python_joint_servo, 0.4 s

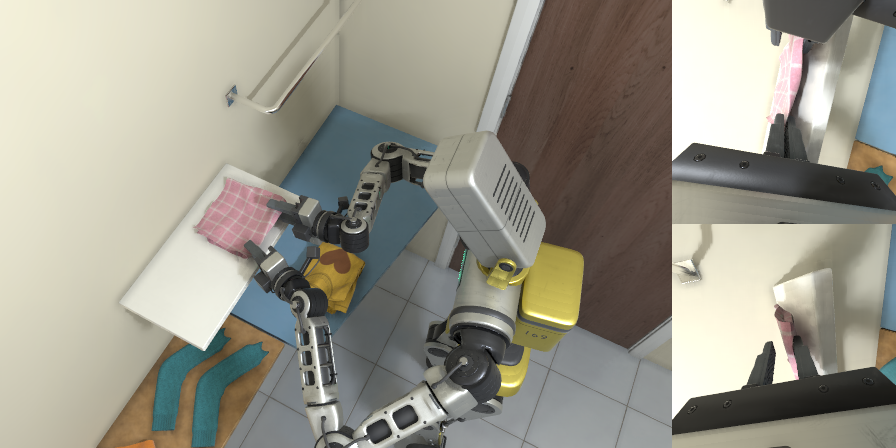R joints 73 12 -71 109 -2 -107 -16, 544 -34 394, 95 -19 -24, -24 5 -97, 26. L joints 62 43 -57 116 30 -46 -40, 564 70 381, 83 -52 -23, -24 5 -97, 3. Torso joints 478. Base. Camera 200 612 1554, 15 -48 -86, -96 -29 0
right.servo_j([1.280, 0.214, -1.236, 1.895, -0.035, -1.864, -0.280])
right.gripper.move(0.026)
left.servo_j([1.090, 0.757, -0.998, 2.022, 0.529, -0.802, -0.705])
left.gripper.move(0.003)
torso.move(0.478)
base.move(0.000, 0.000, 0.000)

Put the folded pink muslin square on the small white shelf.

right.servo_j([1.288, 0.195, -1.266, 1.980, -0.034, -1.968, -0.257])
left.servo_j([1.101, 0.759, -1.006, 2.022, 0.531, -0.801, -0.698])
torso.move(0.477)
